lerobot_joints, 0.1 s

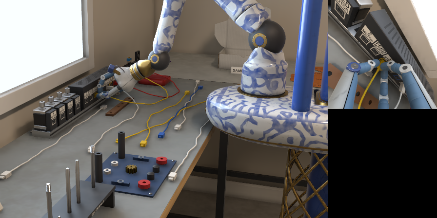R joints 20 46 19 127 2 -48 51, 621 -7 56, 84 2 -54, 22 -92 32, 8, tips 0 -16 145, 3 2 140, -11 12 145. Torso joints 585. Base. Camera -40 1513 527, 26 -92 -31, -96 -28 2
{"j1.pos": 19.6, "j2.pos": 45.8, "j3.pos": 19.4, "j4.pos": 126.6, "j5.pos": 2.1, "j6.pos": -47.7, "j7.pos": 51.2, "grip.pos": 6, "thumb_x.pos": 0.0, "thumb_y.pos": -15.9, "thumb_z.pos": 145.5, "index_x.pos": 3.1, "index_y.pos": 1.7, "index_z.pos": 140.0, "middle_x.pos": -11.0, "middle_y.pos": 12.0, "middle_z.pos": 145.4, "t1.pos": 585.2, "forward.pos": 0.0, "left.pos": 0.0, "turn_left.pos": 0.0}

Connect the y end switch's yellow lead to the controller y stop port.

{"j1.pos": 19.5, "j2.pos": 45.5, "j3.pos": 19.5, "j4.pos": 127.0, "j5.pos": 2.2, "j6.pos": -47.9, "j7.pos": 51.2, "grip.pos": 9, "thumb_x.pos": 0.0, "thumb_y.pos": -18.4, "thumb_z.pos": 145.5, "index_x.pos": 6.2, "index_y.pos": 3.7, "index_z.pos": 141.0, "middle_x.pos": -13.5, "middle_y.pos": 12.6, "middle_z.pos": 145.5, "t1.pos": 585.2, "forward.pos": 0.0, "left.pos": 0.0, "turn_left.pos": 0.0}
